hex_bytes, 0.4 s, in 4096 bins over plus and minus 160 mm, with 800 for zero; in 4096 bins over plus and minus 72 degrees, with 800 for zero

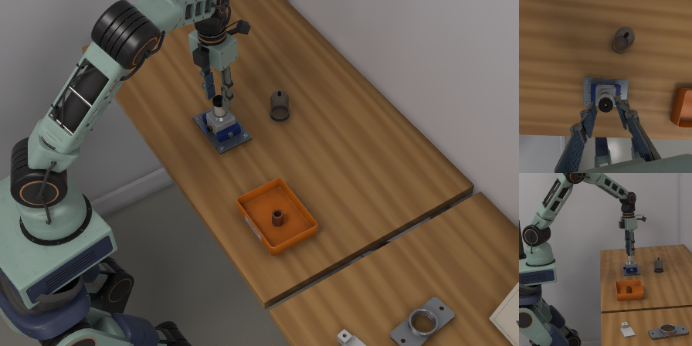R -144 1380 1356, 0 100 -1, 76 -1 -65, 42. Camera 1499, -3 78 63, 100 3 0

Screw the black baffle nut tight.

8018057FF7FE8027E9FCA
